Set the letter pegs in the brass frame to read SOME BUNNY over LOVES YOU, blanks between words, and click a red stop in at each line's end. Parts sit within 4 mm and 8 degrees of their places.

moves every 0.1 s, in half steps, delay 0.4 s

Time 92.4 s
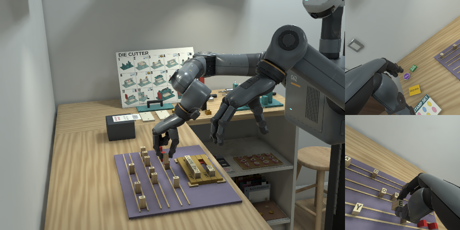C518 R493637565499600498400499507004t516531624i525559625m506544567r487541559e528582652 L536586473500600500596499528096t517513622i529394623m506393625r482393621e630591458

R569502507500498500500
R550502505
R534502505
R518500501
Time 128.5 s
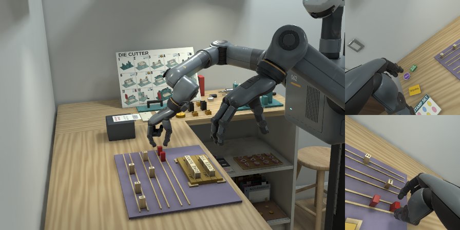C518 R484646609501600499400501507010t517528624i525566625m506543575r487540567e547577687 L536586473500600500596500528096t517513622i529394623m506393625r482393621e630591458

Rt501505498i500496498m500500499r500500499
R499502502i500495498m500500497r500500497
Rt501507498i500493498
Rm500500497r500500497
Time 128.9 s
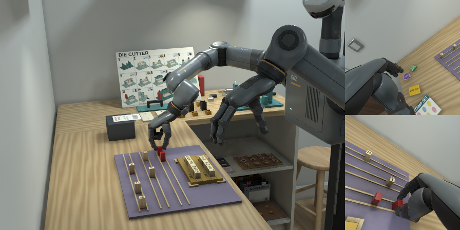C518 R484648609501600499400501508004t517532624i525562625m506543575r487540567e547578686 L536586474500600500596500528096t517513622i529394623m506393625r482393621e630591458

Rt501506499m500500497r500500497
R500488500m500500497r500500497
R500464500
R511448488m500501498r500501498
R534446469
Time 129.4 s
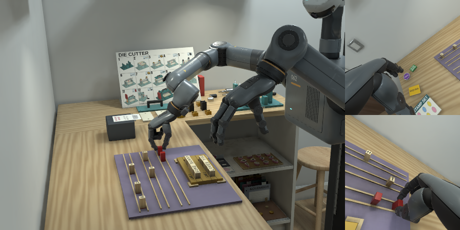C518 R484649609501600499400501508003t517533623i525561625m506544571r487540563e547578686 L536586474500600500596500528096t517513622i529394623m506393625r482393621e630591458

R556460451 L502500497
R571484437
R572498435e470500464
R564502444
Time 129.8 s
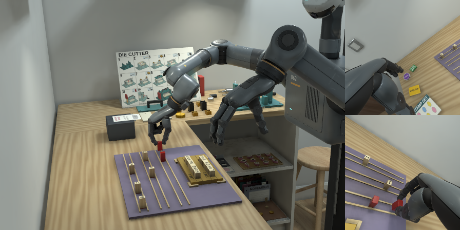C518 R485642608501600499400501508003t516533624i525561625m506544568r487541560e547576687 L536586474500600500596500528096t517513622i529394623m506393625r482393621e630591458

R551502455
R535502471
R520502486500502500500 L500498504
R507500495
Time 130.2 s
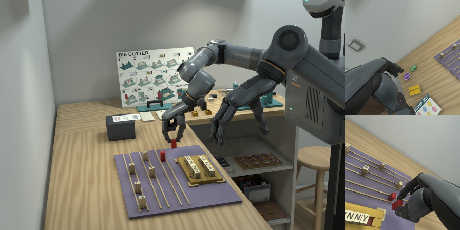C518 R499637596501600499400501508004t516533624i525561625m506545567r487541559e543575682 L536586473500600500596500528096t517513622i529394623m506393625r482393621e630591458

R503500499
L500500500
R500500500
R500508500
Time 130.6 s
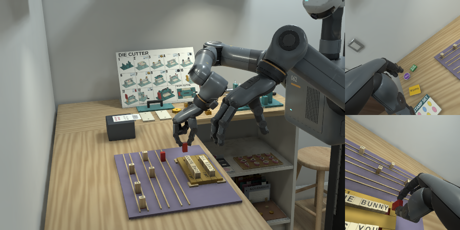C518 R507637589500600499400501509004t516533624i525561625m506545567r487541559e539576676 L536586473500600500596500528096t517513622i529394623m506393625r482393621e630591458

R501524503
R500532500 L501500498
R501530498498498499500
R502524497
R501520498500500500500
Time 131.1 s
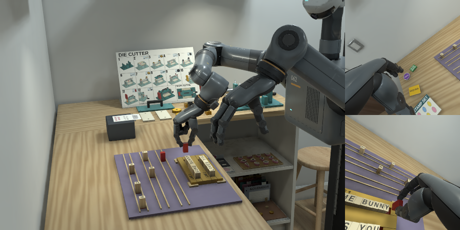C518 R507638589501600499400501509004t516533624i525561625m506545567r487541559e539577676 L536586473500600500596500528096t517513622i529394623m506393625r482393621e630591458

R500518500
R500514500
R500510500t501503499i500497499
R500506500t500501500i500501500
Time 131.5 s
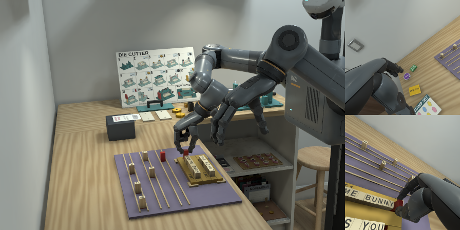C518 R507644589501600499400501508004t516533624i525561625m506545567r487541559e538579676 L536586473500600500596500528096t517513622i529394623m506393625r482393621e630591458

R500504500t500499500
Rt500498500i500502500
Rt500497500i500502500
Rt500497500i500503500
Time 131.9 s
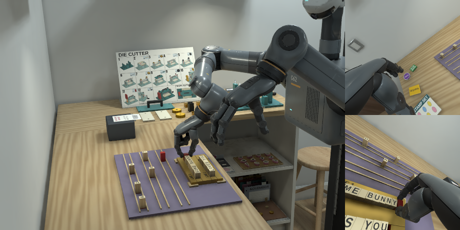C518 R507647589501600499400501508004t516533624i525561625m506545567r487541559e538581675 L536586473500600500596500528096t517513622i529394623m506393625r482393621e630591458

Rt500495500i500503500m500499503r500499503
Rm500499505r500499505
Rt501498500m500500505r500499505
R500488500m500500504r500500504
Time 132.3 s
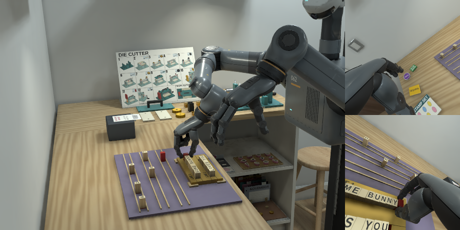C518 R507648589501600499400501508007t516531624i525564625m506545567r487541559e538581675 L536586473500600500596500528096t517513622i529394623m506393625r482393621e630591458

R501464503 L499500502
R511458504
R531474506m500500501
R533494507
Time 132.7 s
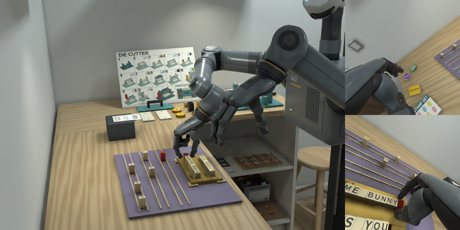C518 R507648589501600499400501508013t516526624i525566625m506544572r487540564e538581675 L536586473500600500596500528096t517513622i529394623m506393625r482393621e630591458

R518506505
R504512500500498500500
R499514497
R500514500 L501500498
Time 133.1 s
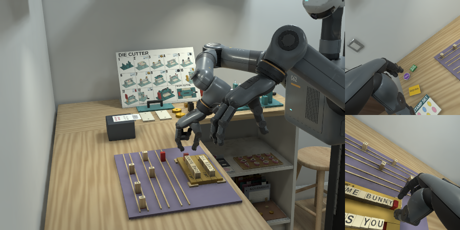C518 R510641590501600499400501508013t517526624i525566625m506544574r487540566e539578677 L536586473500600500596500528096t517513622i529394623m506393625r482393621e630591458

R502512501
R503514502
R502520504
R502526504i500502501
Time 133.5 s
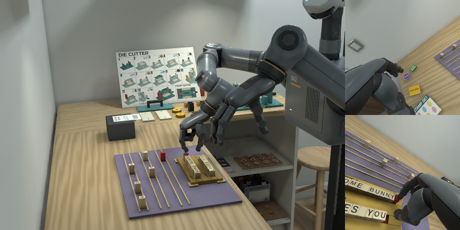C518 R513643590501600499400501507013t517526624i525566625m506544575r487540566e539578677 L536586473500600500596500528096t517513622i529394623m506393625r482393621e630591458

R502532504
R504536505i501505502 L495500501
R506538506 L495502501
R506540506i501507503
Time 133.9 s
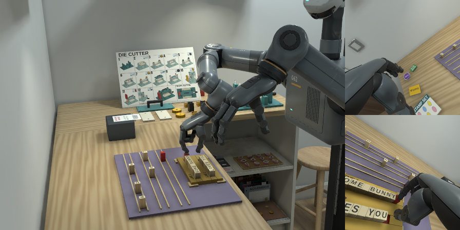C518 R513644590499600498400499507011t517526624i525564624m506544575r487540566e539579677 L537586473500600500596500528096t517513622i529394623m506393625r482393621e630591458

Ri501508503 L494502499
R505532503505500491500
R503518502i501509503
R500504500i501509503
